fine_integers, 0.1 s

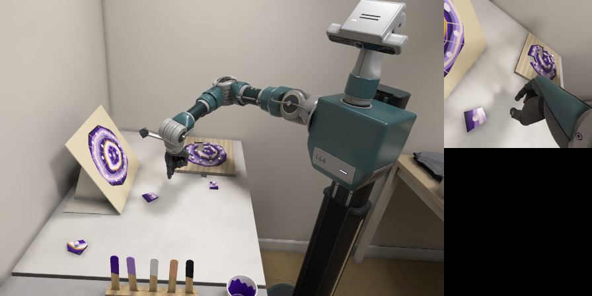R 352 -457 880, 13 10 -99, -67 -72 -16, 9, tips 15 30 124, 15 64 126, 6 44 74, -10 40 66, -21 40 59. Base. Camera 805 391 1512, -55 -69 -47, -81 58 10
35172,-45696,87995,-27929,10994,-1302,863,1511,3037,12423,1531,6405,12562,609,4396,7403,-1018,3994,6590,-2126,3955,5913,0,0,0

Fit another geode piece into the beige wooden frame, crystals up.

40133,-43309,87921,-28855,7941,-1759,825,1523,3063,12432,1467,6411,12551,572,4320,7357,-1025,3985,6577,-2091,3958,5927,-4,-9,1
